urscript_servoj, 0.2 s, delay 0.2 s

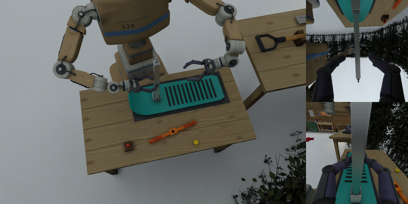R joints 61 45 -78 102 -14 20 150, 431 -29 249, 17 97 -16, 99 -17 0, 21, tips 0 -18 146, 0 20 146. L joints 85 38 -83 60 -61 65 -62, 463 147 293, -17 -95 -26, 99 -17 0, 59, tips 0 38 146, 0 -37 147. Torso joints 427. Base. Camera 956 -244 1379, -35 13 -93, 37 93 -1
servoj([1.0565, 0.7775, -1.3535, 1.7779, -0.2457, 0.3472, 2.6184]) # right
rq_move(212) # right
set_thumb([0.000, -0.018, 0.146]) # right
set_index([0.000, 0.020, 0.146]) # right
servoj([1.4754, 0.6574, -1.4408, 1.0390, -1.0701, 1.1398, -1.0774]) # left
rq_move(135) # left
set_thumb([0.000, 0.038, 0.146]) # left
set_index([0.000, -0.037, 0.147]) # left
set_torso([0.427])
set_base([0.000, 0.000, 0.0000])

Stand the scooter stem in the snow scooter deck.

servoj([1.0451, 0.7700, -1.3577, 1.7614, -0.2411, 0.3536, 2.6036]) # right
rq_move(242) # right
set_thumb([0.000, 0.007, 0.133]) # right
set_index([0.000, -0.015, 0.128]) # right
servoj([1.4756, 0.6570, -1.4418, 1.0379, -1.0696, 1.1408, -1.0777]) # left
rq_move(136) # left
set_index([0.000, -0.038, 0.147]) # left
